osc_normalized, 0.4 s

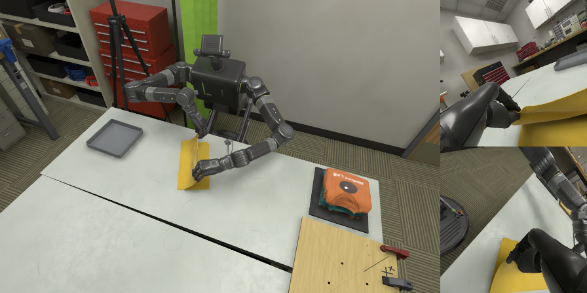R 421 7 87, 8 -24 -97, 1 97 -24, 0, tips 10 60 116, 20 40 122, 4 72 125, -13 72 122, -28 74 109. L 675 110 82, 21 -56 -80, -54 62 -57, 0, tips 14 -40 125, 22 -50 125, 7 -49 126, -13 -47 121, -28 -49 109. Base. Camera 1309 436 1026, -65 -22 -73, -34 94 2

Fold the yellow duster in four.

[-0.036, 0.097, -0.110, -0.105, -0.046, 0.003, 1.00, 0.000, 0.000, 0.000, 0.000, 0.000, 0.000, 0.000, 0.000, 0.000, 0.000, 0.000, 0.000, 0.000, 0.000, 0.000, -0.031, 0.084, -0.114, -0.106, -0.031, -0.005, 1.00, 0.000, 0.000, 0.000, 0.000, 0.000, 0.000, 0.000, 0.000, 0.000, 0.000, 0.000, 0.000, 0.000, 0.000, 0.000, 0.000, 0.000, 0.000]
